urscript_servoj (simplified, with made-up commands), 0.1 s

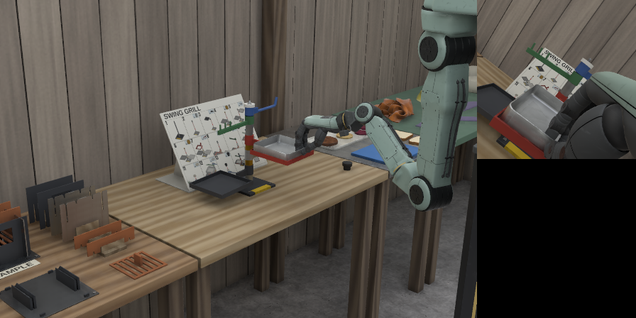R joints 26 -5 127 33 -65 -28, 572 -86 191, 46 9 -88, 88 8 47, 0, tips 19 47 147, 27 64 150, 5 62 149, -17 61 146. Torso joints 630. Base. Camera -569 1681 887, 59 -74 -33, -78 -63 0
servoj([0.4467, -0.0867, 2.2197, 0.5710, -1.1425, -0.4829])
rq_move(255)
set_thumb([0.019, 0.047, 0.147])
set_index([0.027, 0.064, 0.150])
set_middle([0.005, 0.062, 0.149])
set_ring([-0.017, 0.061, 0.146])
set_torso([0.630])
set_base([0.000, 0.000, 0.0000])

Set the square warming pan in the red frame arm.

servoj([0.4232, -0.0988, 2.2290, 0.5354, -1.1164, -0.4582])
set_thumb([0.018, 0.075, 0.135])
set_index([0.026, 0.043, 0.139])
set_middle([0.006, 0.053, 0.144])
set_ring([-0.015, 0.054, 0.143])
set_base([0.000, 0.000, -0.0003])
